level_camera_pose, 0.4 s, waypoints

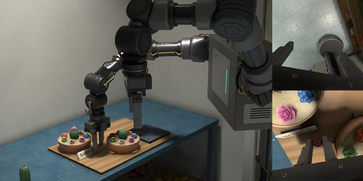R -184 842 1827, 0 100 0, 71 0 71, 24. L -12 446 1151, 0 100 0, -11 0 99, 110. Camera 897, -1 31 95, 100 2 0
R454711707500600500571500571024 L497612538500600500489500599110

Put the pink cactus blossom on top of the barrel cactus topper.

R470690714500600500571500571020 L497611538500600500489500599110
